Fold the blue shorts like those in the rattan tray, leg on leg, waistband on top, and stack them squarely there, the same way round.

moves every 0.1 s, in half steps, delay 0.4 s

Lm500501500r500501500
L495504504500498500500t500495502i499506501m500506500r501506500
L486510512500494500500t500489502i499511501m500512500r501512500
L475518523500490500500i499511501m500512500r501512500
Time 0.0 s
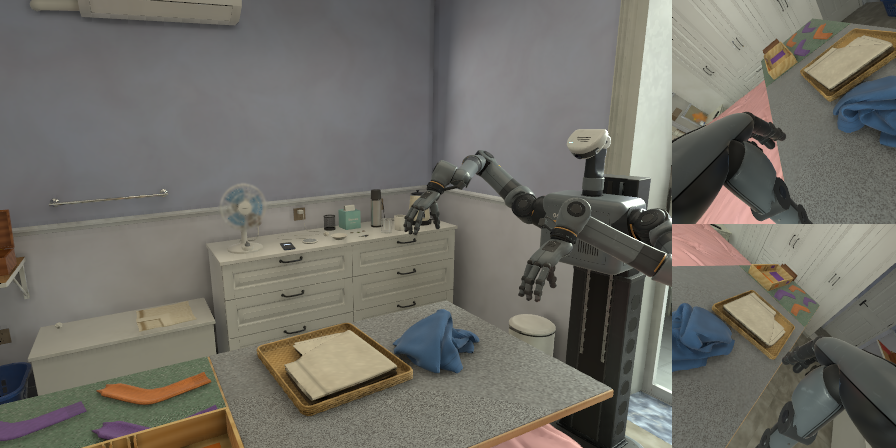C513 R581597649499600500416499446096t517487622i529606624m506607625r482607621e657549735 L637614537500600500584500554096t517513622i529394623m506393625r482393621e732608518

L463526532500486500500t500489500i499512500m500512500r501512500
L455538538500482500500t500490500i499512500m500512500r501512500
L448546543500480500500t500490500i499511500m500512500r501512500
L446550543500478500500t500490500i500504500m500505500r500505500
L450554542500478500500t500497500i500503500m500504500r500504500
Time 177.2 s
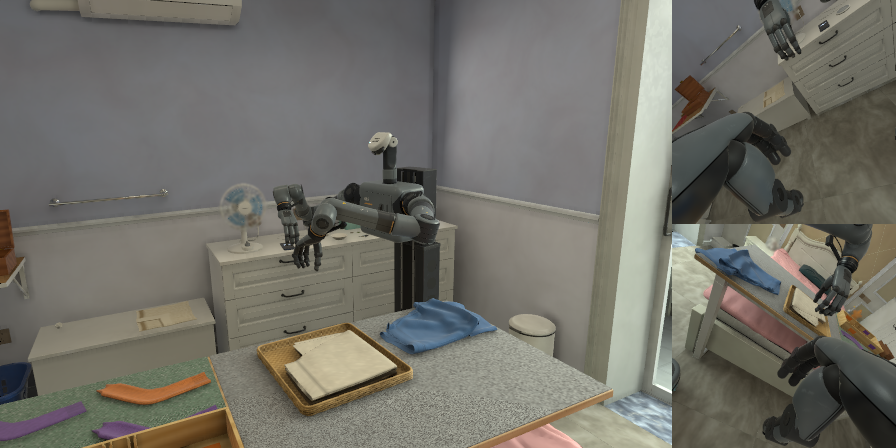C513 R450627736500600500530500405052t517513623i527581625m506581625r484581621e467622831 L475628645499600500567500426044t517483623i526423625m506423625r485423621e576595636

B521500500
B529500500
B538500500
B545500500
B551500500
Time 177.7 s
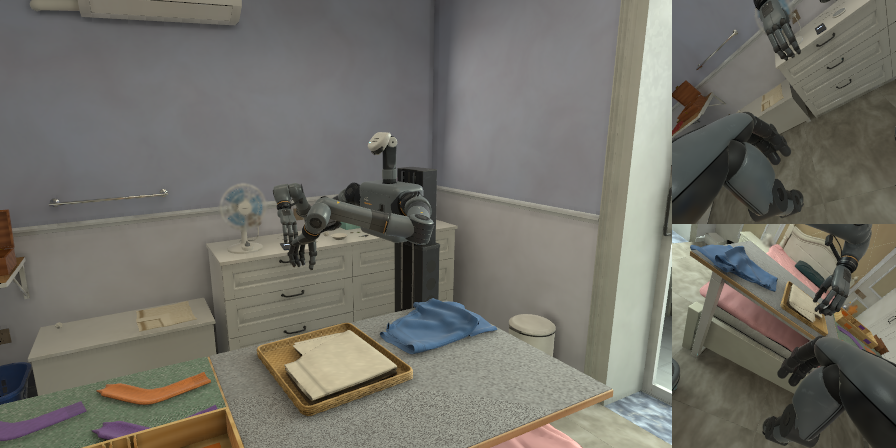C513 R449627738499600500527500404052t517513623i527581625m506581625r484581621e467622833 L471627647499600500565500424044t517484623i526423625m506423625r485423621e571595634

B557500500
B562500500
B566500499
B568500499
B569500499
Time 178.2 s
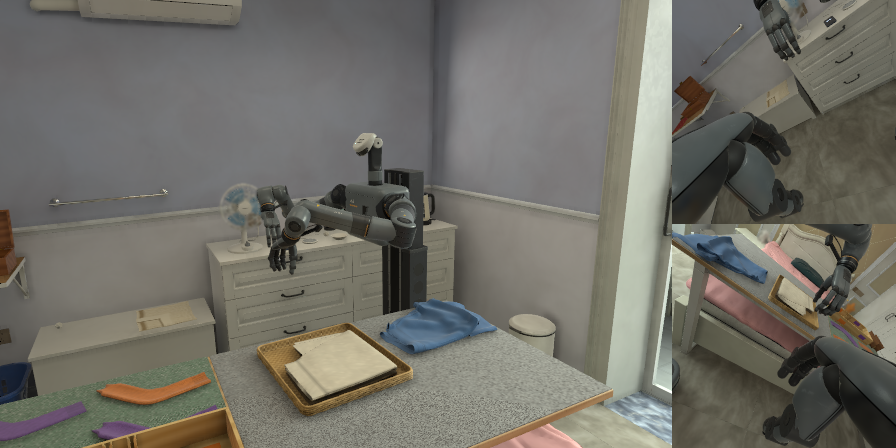C513 R430627727499600500527500404052t517513623i527581625m506581625r484581621e449622822 L453627636499600500565500424044t517484623i526423625m506423625r485423621e553595623

B569500500
B568500500
B566500500
B563500499
B558500499
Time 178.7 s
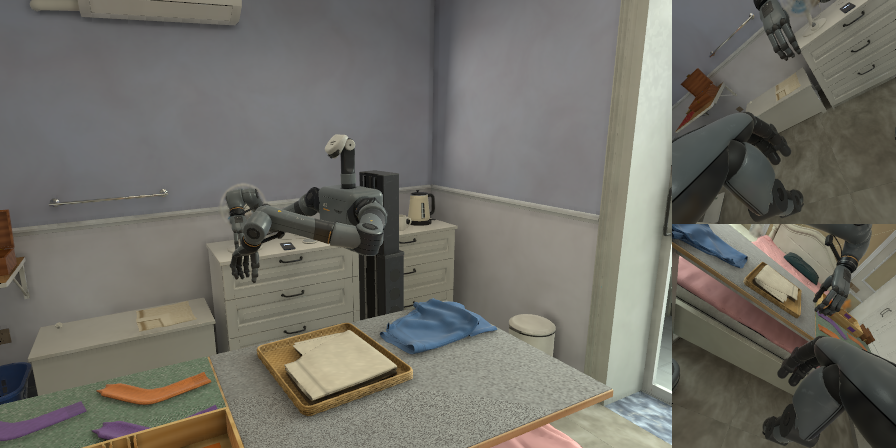C513 R399627709500600500527500404052t517513623i527581625m506581625r484581621e419622804 L422628617499600500565500424044t517484623i526423625m506423625r485423621e522595605

B552500499
B546500500
B539500500
B530500500
B521500500
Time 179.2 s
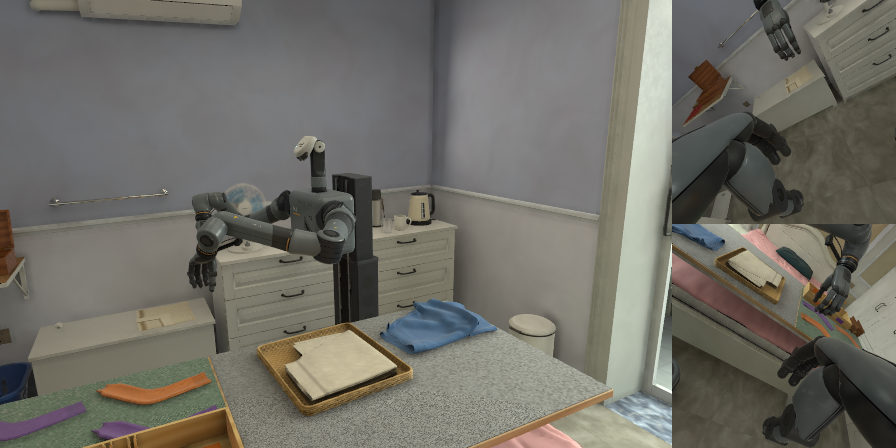C513 R369627691500600500527500404052t517513623i527581625m506581625r484581621e389622786 L392628599500600500565500424044t517484623i526423625m506423625r485423621e492595587

B513500500
B505500501
B501500505
B502500513
B504500523
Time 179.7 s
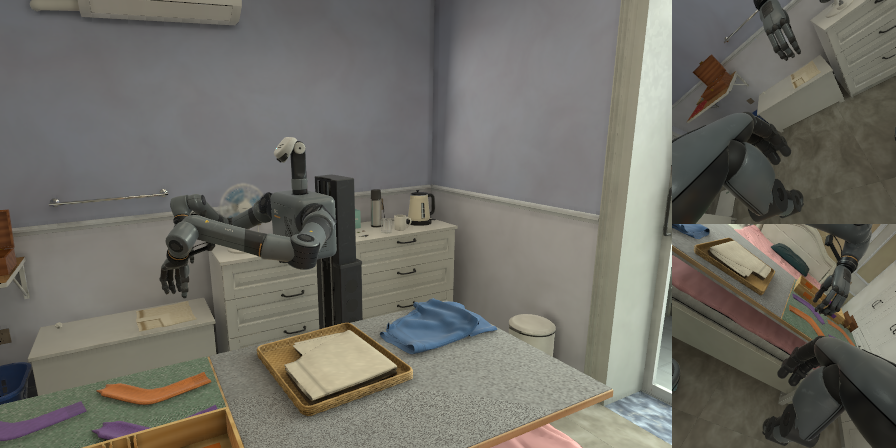C513 R353627681500600500527500404052t517513623i527581625m506581625r484581621e373622776 L375628590500600500565500424044t517484623i526423625m506423625r485423621e476595577

R498502496 L500502496 B506500532
B507500539
R503500497 B508500546
B510500552
R502498499 B511501559
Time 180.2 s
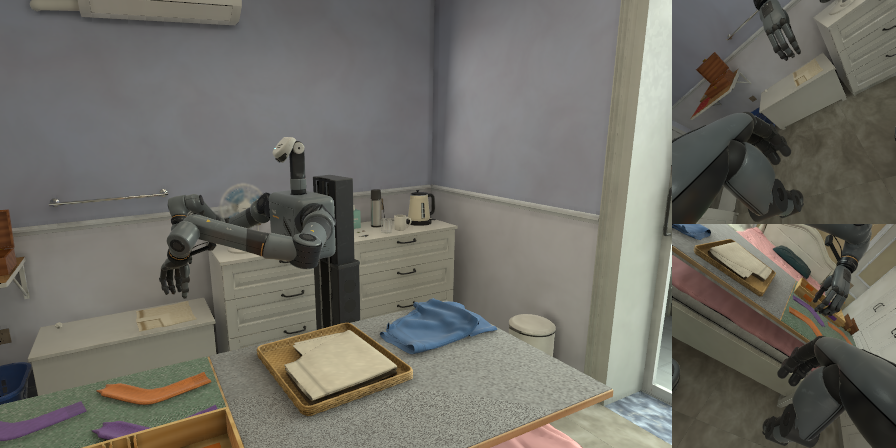C513 R352627677499600500530500405052t517513623i527581625m506581625r484581621e369622772 L378627586499600500567500426044t517483623i526423625m506423625r485423621e478595576

L501500497 B512501564
B513501570
R502500499500498500500 B514501573
R502500499 L503500501500498500500 B515501578
B516501581
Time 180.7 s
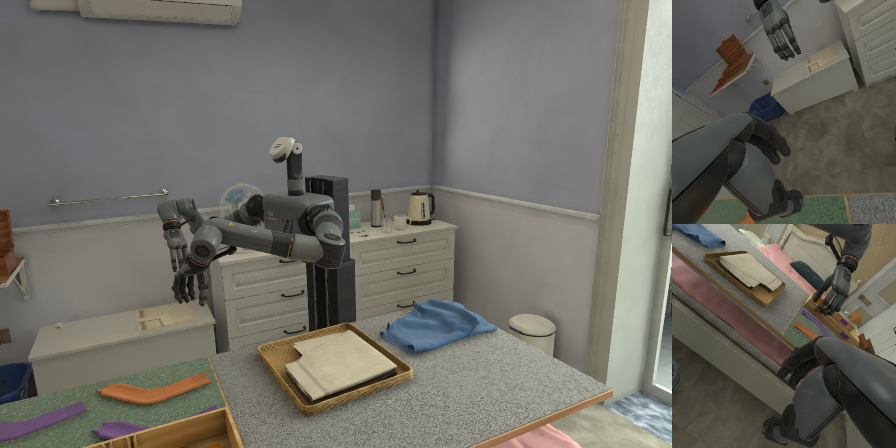C513 R356627653500600500546500411052t517513623i527581625m506581625r484581621e355622749 L397627568499600500579500439044t517483623i526423625m506423625r485423621e497595576

B516501583
B516501584
B516501585
B516501584
B516501583
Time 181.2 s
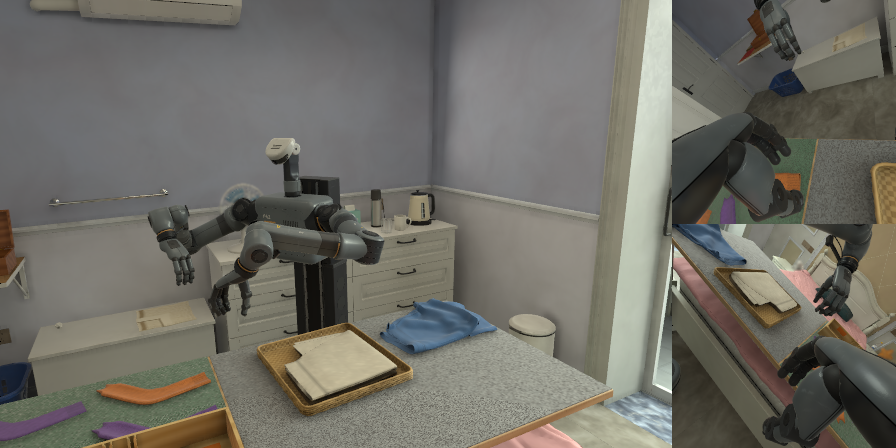C513 R370627617500600500570500428052t517513623i527581625m506581625r484581621e342622709 L433627547500600500593500464044t517484623i526423625m506423625r485423621e527595583

B515501581
B514501578
B514501573
B513501568
B512501563
